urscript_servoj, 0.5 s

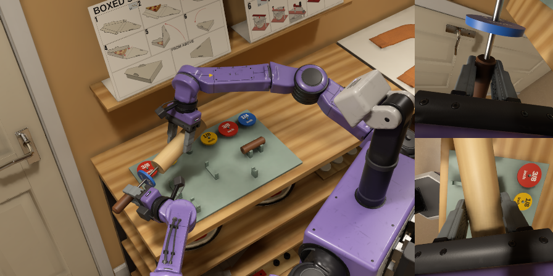R joints 107 9 74 50 97 95 -78, 629 -11 216, 1 31 -95, 100 -5 0, 51. L joints 103 56 64 117 -7 60 -1, 640 199 186, 95 -8 -31, -31 -10 -94, 27. Torso joints 753. Base. Camera -110 776 1365, 43 -54 -73, -81 -59 -4
servoj([1.8740, 0.1598, 1.2888, 0.8805, 1.6885, 1.6564, -1.3632]) # right
rq_move(116) # right
servoj([1.8018, 0.9829, 1.1118, 2.0365, -0.1182, 1.0513, -0.0202]) # left
rq_move(182) # left
set_torso([0.753])
set_base([0.000, 0.000, 0.0000])

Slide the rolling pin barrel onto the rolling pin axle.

servoj([1.8618, 0.0955, 1.2940, 0.8227, 1.6882, 1.6557, -1.3536]) # right
rq_move(143) # right
servoj([1.8131, 0.8006, 1.1284, 2.0139, -0.1111, 1.2109, -0.0188]) # left
rq_move(209) # left
